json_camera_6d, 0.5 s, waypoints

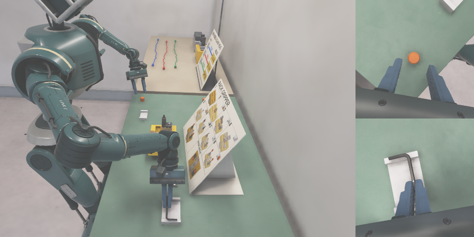R -35 276 844, -2 99 11, -100 -2 -3, 4. L -212 -154 1470, 18 97 18, -85 24 -46, 43. Base. Camera 705, 5 -85 -53
{"right": {"position": [-0.035, 0.276, 0.844], "rotation": [0.026, 0.110, -0.994, -0.999, -0.019, -0.028], "gripper": 0.004}, "left": {"position": [-0.212, -0.154, 1.470], "rotation": [0.493, 0.072, -0.867, -0.852, 0.243, -0.464], "gripper": 0.043}, "base": [0.000, 0.000, 0.000]}

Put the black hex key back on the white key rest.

{"right": {"position": [-0.035, 0.280, 0.847], "rotation": [0.031, 0.102, -0.994, -0.999, -0.028, -0.034], "gripper": 0.018}, "left": {"position": [-0.210, -0.145, 1.473], "rotation": [0.493, 0.072, -0.867, -0.852, 0.243, -0.464], "gripper": 0.043}, "base": [0.000, -0.001, 0.000]}
